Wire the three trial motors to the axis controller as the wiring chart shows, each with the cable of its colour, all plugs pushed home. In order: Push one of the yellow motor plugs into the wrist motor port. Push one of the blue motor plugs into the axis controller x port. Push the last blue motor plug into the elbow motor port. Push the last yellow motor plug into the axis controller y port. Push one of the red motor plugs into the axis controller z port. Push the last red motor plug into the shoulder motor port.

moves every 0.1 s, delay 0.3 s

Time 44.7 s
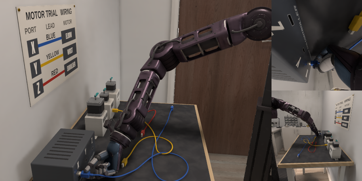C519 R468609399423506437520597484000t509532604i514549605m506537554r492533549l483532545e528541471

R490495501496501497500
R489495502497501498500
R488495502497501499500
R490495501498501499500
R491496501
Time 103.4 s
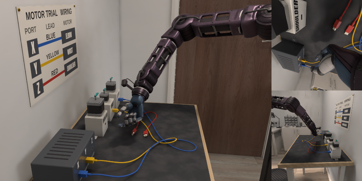C519 R488591446444505417514599496012t512522604i513557606m506536562r492533555l482533550e551520511

Re504506503
hold
Re502506502
hold
Re504507503
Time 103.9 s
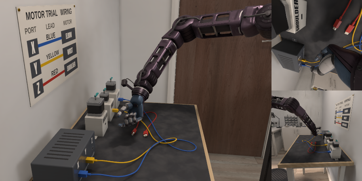C519 R488591446444505417514599496012t512522604i513557606m506536562r492533555l482533550e552522512

hold
Re504509503
Re504510503
Re506510504
Re505509503
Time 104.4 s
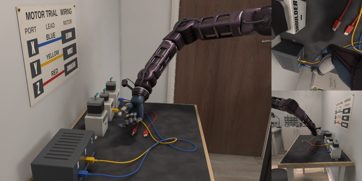C519 R488591446444505417514599496012t512522604i513557606m506536562r492533555l482533550e553524513

Re506512503
Re508514504
Re509515504
R501499501503498503500
R502499504508495508500
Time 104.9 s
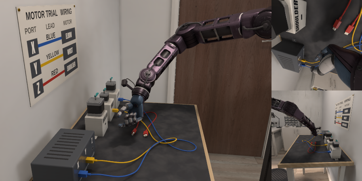C519 R488591446444505417514599496012t512522604i513557606m506536562r492533555l482533550e556528515

R503499506512493511500
R505500508514492512500
R505498509514492513500
R505499510513492512500
R505499511513492512500
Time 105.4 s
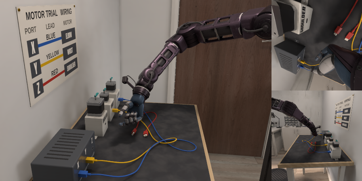C519 R489591448449509414502600509012t512522604i513557606m506536562r492533555l482533550e557528516

R505499511512493511500
R506499510511493510500
R506500510512493510500e484470481
R507500511513493512500e481468472
R508501509513492512500e483474471
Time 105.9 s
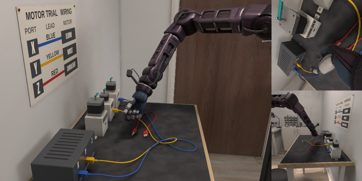C519 R492591454459519411478593530012t512522604i513557606m506536562r492533555l482533550e553515515

R507500512514492512500e489482478
R508500514514492512500e492487482
R508500514513492512500e493491484
R507501513513492512500e495495488
R507501513513492512500e500500500
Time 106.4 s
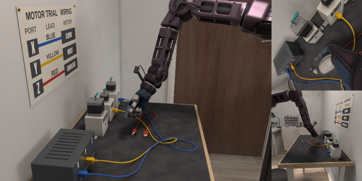C519 R495592460466532411455577545012t512522604i513557606m506536562r492533555l482533550e546501503

R508501514514492513500e503502507
R508501513513492513500e503504508
R508503512513492512500e503506508
R507503512514492512500e504506509
R507503511514492513500e505507511
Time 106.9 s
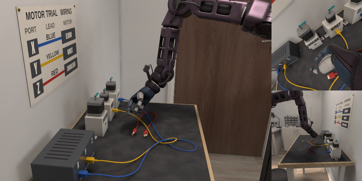C519 R499593468470545416433552552012t512522604i513557606m506536562r492533555l482533550e544499499

R507503511513492512500e504510510
R507504510513492512500e505509511
R506505509513492512500e506513513
R506505508513492513500e506512512
R505505507513492513500e507515513
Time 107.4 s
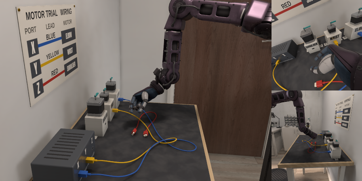C519 R502595475470558424417523550012t512522604i513557606m506536562r492533555l482533550e546501503

R504507506514492513500e510517516
R503509503513492512500e513520519
R502511499512493511500
R500511497510494509500
R500507498506497505500
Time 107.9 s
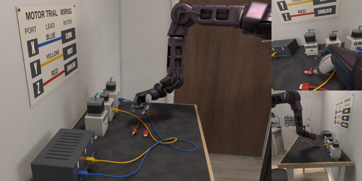C519 R504599479466568435408492539012t512522604i513557606m506536562r492533555l482533550e550508510

hold
hold
hold
hold
R497502490505502499500
R495504482510504497500
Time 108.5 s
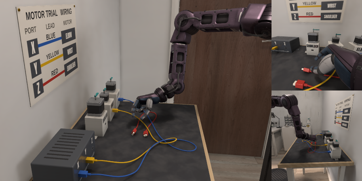C519 R504603479463571440407478531012t512522604i513557606m506536562r492533555l482533550e554516516

R496504484509504497500
R499502492505502498500
hold
hold
R501498500
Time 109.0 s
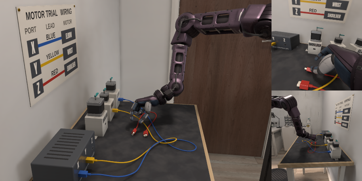C519 R502605474463578450408478533012t512522604i513557606m506536562r492533555l482533550e556519517

R502491500
R503484502
R504480505
R506479509
R508481513
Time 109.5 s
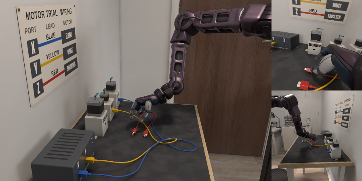C519 R503603475463579450408478533012t512522604i513557606m506536562r492533555l482533550e555517516

R508485514
R505491509
hold
hold
hold
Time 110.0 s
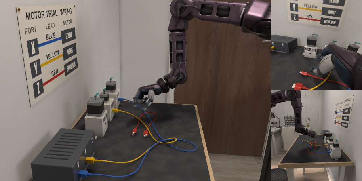C519 R506594480463579450408478533012t512522604i513557606m506536562r492533555l482533550e548502507

hold
B501501499
B506506492
B516514480
B528524467
B537532458
B542536452
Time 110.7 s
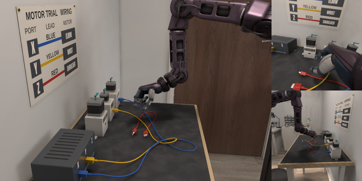C519 R506593481463579450409478534012t512522604i513557606m506536562r492533555l482533550e548501506

B543536450
B541534452
B533528461
B524520472
B512510485
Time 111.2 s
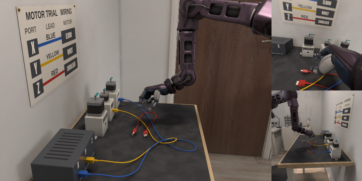C519 R511593478455579457415478548012t512522604i513557606m506536562r492533555l482533550e556501496

hold
hold
hold
hold
hold
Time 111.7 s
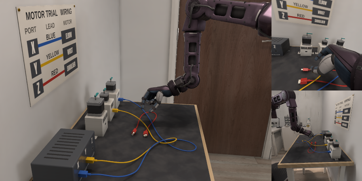C519 R512593477452579462420478556012t512522604i513557606m506536562r492533555l482533550e560501491

hold
hold
R500500500500499501500
R496500502500493503500
R492501504499487505500
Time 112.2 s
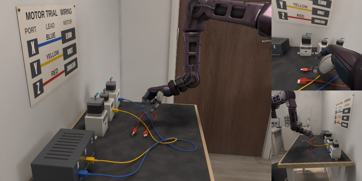C519 R513593477452579461420478555012t512522604i513557606m506536562r492533555l482533550e560501491

R489503507499484506500
R488505508499484506500
R487509506498483507500
R488514503498484506500
R490518499499488505500
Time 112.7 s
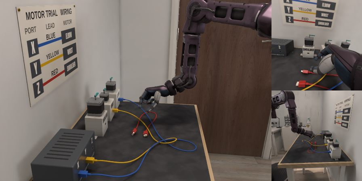C519 R510594479454575453414474543012t512522604i513557606m506536562r492533555l482533550e562504493

R493518496500492504500
R496512496
hold
hold
hold
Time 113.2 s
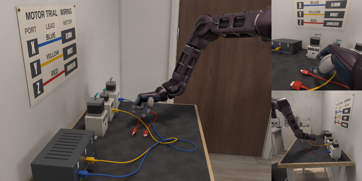C519 R504601480460570441409466522012t512522604i513557606m506536562r492533555l482533550e572521501

hold
R497502491500499500500
R494505483499499500500
R493511482498499499500
R495516486498499499500
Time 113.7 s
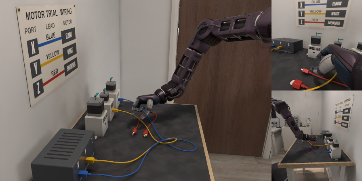C519 R503603479460570441409465521012t512522604i513557606m506536562r492533555l482533550e574524501

R497518491
R499517495
R500515498
R501512499
R501506499
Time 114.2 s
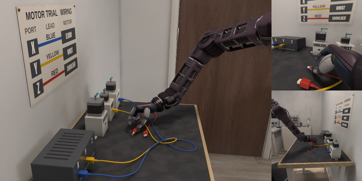C519 R501610472461569438408467520012t512522604i513557606m506536562r492533555l482533550e577535500

hold
hold
R500499499t500504501i500495500
R500498499
Rt500504500i500494500
Rt500506500i500494500
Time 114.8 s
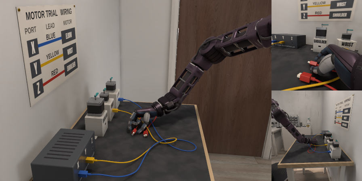C519 R501614472461569438408467521012t513522604i513557606m506536562r492533555l482533550e578541498

Rt500506500i501494500
Rt500505500i501494500
Rt500506497i501492497
Rt502516493i503482492m500500498r500501498l500500498
Rt503526488i505474486m500500497r500500497
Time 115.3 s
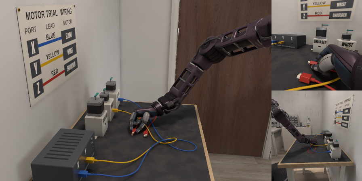C519 R501614472461569438408467521002t513528605i513550606m506536562r492533555l482533550e578540498

Rt503528487i505474486l501500498
Ri505474486m500500497r500500498l501500498
Rt504528487m500500497r500500498
Rr500500498l500500498
Rm500500497r500500498l500500498
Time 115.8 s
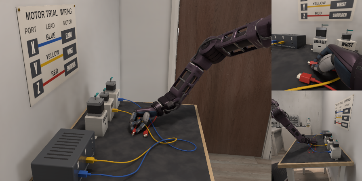C519 R501614472461569438408467521000t512529604i514547605m506536559r492533552l482533548e578540498

hold
Rm500500497r499500498l500500498
hold
Rt506528487r500501499l501499500
Rr500501499
hold
Rt505528487
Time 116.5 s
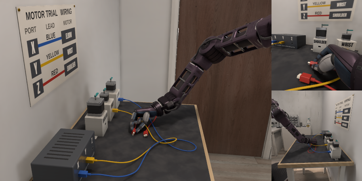C519 R501614472461569438408467521000t512529604i514547605m506537554r492533549l482533544e578540498

Rt504528487
hold
hold
hold
hold
hold
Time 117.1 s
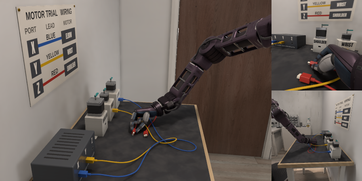C519 R501614472461569438408467521000t512529604i514547605m506537554r492534548l483533545e578540498

R500485499499501499500
R500472498497502498500
R500472495493504495500
R500480492489507491500
R499485491486508489500
R498488490486508489500
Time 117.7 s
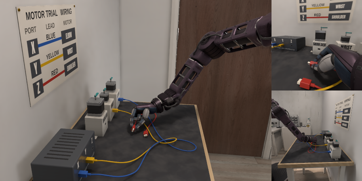C519 R500608472461568438408468523000t512529604i514547605m506537554r492534548l483533545e577534500

R497489489486508490500
R497490488486509490500
R497492487487509489500
R496493486487508489500
R496494486486508489500
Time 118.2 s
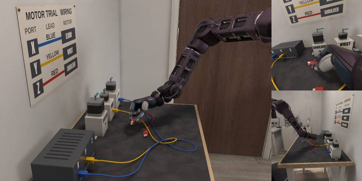C519 R499600468464559428409492540000t512529604i514547605m506537554r492534548l483533545e572523500

R495494486486508490500
R495495486487509490500
R495496485487509489500
R494496485486509489500
R494497484486508489500
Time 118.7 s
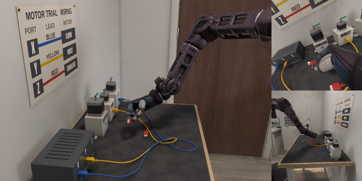C519 R497597461462548420417521552000t512529604i514547605m506537554r492534548l483533545e570520499

R494499484487508490500
R494499484487508490500
R493500485487509489500
R493500485486509489500
R492501484486509489500
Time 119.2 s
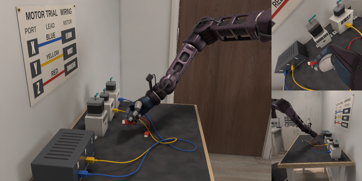C519 R494595453458535417433549555000t512529604i514547605m506537554r492534548l483533545e570522499

R493502485486508489500
R492502485487508490500
R493502486487509490500
R492503485487509489500
R492504486487509489500
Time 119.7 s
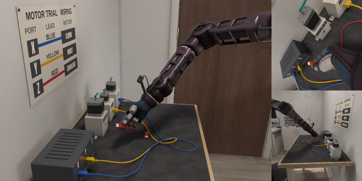C519 R490595446451523416453574548000t512529604i514547605m506537554r492534548l483533545e567526496

R492505487486509489500
R493506487486509489500
R493507487486508489500
R493507488487508489500
R492508489487509489500
